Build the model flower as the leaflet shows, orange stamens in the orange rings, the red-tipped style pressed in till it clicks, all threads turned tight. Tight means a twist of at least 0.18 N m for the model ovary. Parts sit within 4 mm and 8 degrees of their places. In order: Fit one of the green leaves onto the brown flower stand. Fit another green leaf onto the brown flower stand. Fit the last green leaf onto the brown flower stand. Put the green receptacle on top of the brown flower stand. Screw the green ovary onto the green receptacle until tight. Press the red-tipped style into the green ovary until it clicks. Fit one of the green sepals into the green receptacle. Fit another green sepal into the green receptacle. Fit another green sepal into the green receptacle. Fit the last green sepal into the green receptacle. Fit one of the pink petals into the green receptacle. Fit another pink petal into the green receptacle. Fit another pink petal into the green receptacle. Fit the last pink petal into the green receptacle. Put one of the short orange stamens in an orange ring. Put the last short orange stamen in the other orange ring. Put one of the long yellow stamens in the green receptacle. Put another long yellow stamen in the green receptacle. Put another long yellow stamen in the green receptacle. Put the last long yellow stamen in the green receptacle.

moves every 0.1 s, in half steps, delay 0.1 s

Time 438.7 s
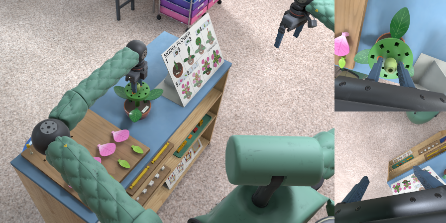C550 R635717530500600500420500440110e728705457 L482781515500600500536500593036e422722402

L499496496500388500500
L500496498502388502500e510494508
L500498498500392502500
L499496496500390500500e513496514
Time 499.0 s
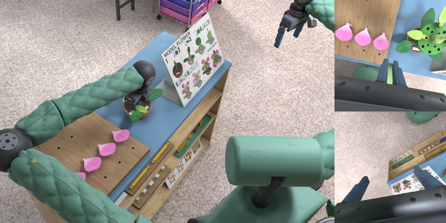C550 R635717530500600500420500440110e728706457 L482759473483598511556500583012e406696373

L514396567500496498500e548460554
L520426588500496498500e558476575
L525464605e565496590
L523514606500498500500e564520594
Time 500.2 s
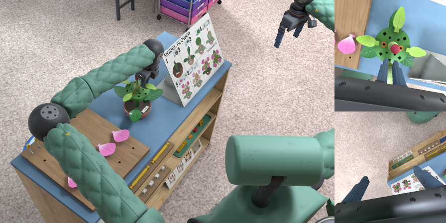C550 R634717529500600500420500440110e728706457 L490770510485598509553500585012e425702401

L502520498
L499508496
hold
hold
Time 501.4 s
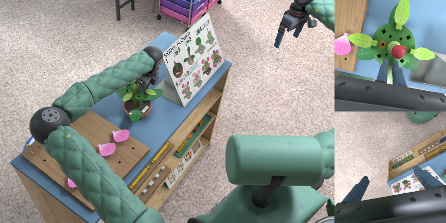C550 R635717529500600500420500440110e728706457 L490779510485599509553500585012e424707402

L500510498
L500506498
hold
hold
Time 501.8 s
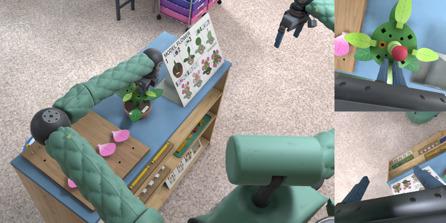C550 R635717530500600500420500440110e728706457 L490781510486599509553500585012e424709403

hold
L499496496500498500510
L499496496500498500507
hold
hold
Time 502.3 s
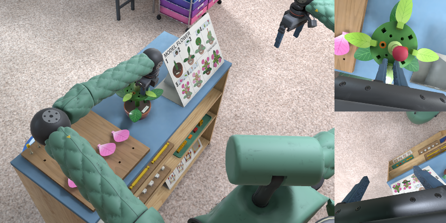C550 R635717530500600500420500440110e728706457 L490781510485599509552500585019e424709403

L500492498
L500484498
L501472496e509488506
L501454496e509480503
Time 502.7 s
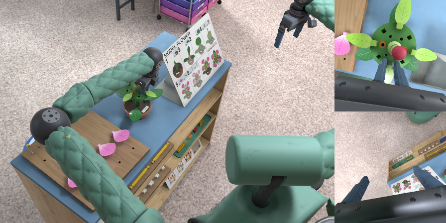C550 R635717530500600500420500440110e728706457 L490779510485599509552500585019e424709402

L499432496e511476504
L499408496e513466502
L497392492500502500505e511454496
L489378486e508448488
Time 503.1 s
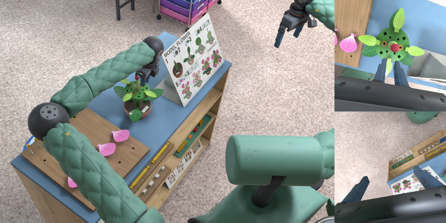C550 R635717530500600500420500440110e728706457 L490763509485599509552500585019e425701401

L472386467e493452473
L451404440e470462448
L432442419502500500500e451482430
L424486408502502502500e441506423
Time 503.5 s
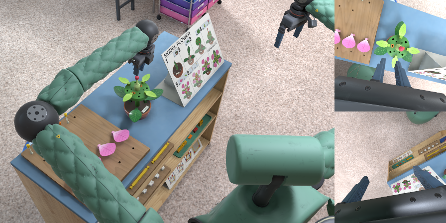C550 R635717530500600500420500440110e728706457 L482741501485598509553500585024e421689391

L420524405e436524418
L424550408e441534421
Re494506511 L429562413498502500500e445540422
L429566413500502502500e449542422
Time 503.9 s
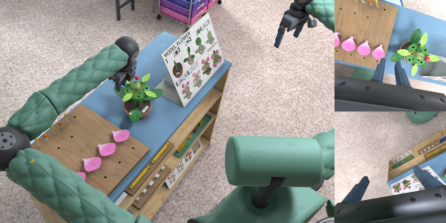C550 R634717529500600500420500440110e728706457 L466748481485598511554499584024e407692371

L429564409500502502500e450544414
L427564410e456544412
L427564412500502500500e462544411
L429562413500502502500e465544409
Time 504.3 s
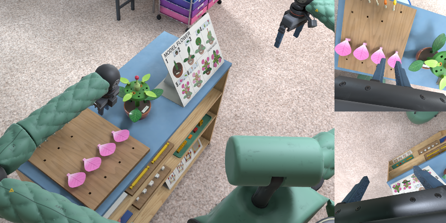C550 R635717529500600500420500440110e728705457 L450763462484598511555500583024e395701350

L429564409500502502500e471544406
L429562411e477542405
L429562413500502500500
L429562413500502502500
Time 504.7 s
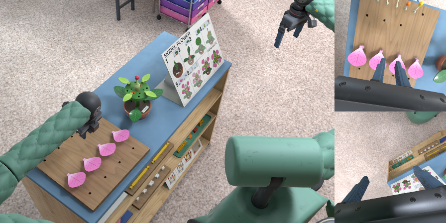C550 R634717529500600500420500440110e728706457 L434777443483598512556500583024e388710326

L430564415500502502500
L432570415e497538407
Re493512516 L445570431
L463570454
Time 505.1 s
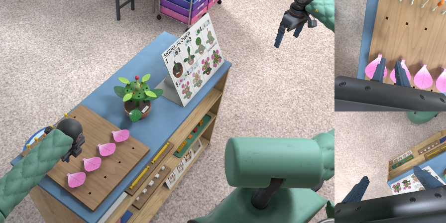C550 R634717529500600500420500440110e728706457 L420792425483598512558500582024e386719304

L482562477
L492554489
L497538494
L499524496
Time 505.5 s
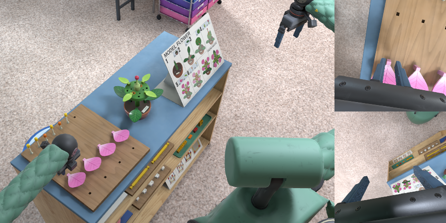C550 R635717530500600500420500440110e728706457 L416805421483598512558500582024e386724297

L499512496
hold
hold
hold
L502510500500502500500
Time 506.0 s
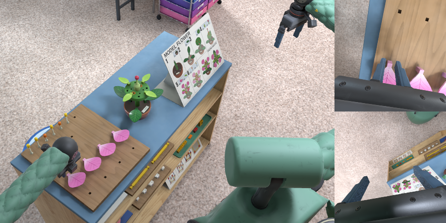C550 R634717529500600500420500440110e728706457 L416808421482598512558500582024e386726297

L502522500
L500524498
L500518498
L500514498
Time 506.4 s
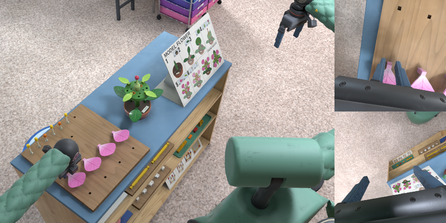C550 R635717530500600500420500440110e728706457 L416812421483598512558500581024e386728298

L500510498
L500506498
L500502498502500502476
hold
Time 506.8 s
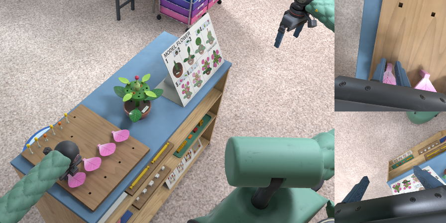C550 R635717529500600500420500440110e728706457 L416814421483598512558500581024e386729299

L499498496500500500500
L502498498
L502496498
L502490498
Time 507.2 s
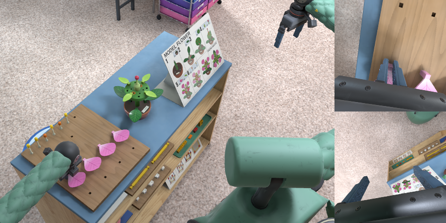C550 R634717530500600500420500440110e728706457 L416815421482598513558500581012e386729299

L502482498
L502478498
L502474498
L500460498
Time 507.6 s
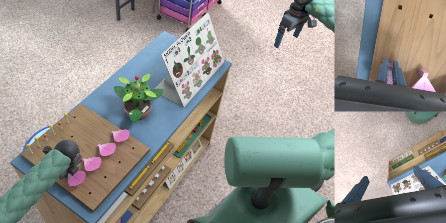C550 R634717530500600500420500440110e728706457 L416812421482598512558500581012e386728298

L500442500e500476502
L508422513500494500500e499466518
L519412529500486500500e500462545
Re492508514 L534416555500474498500
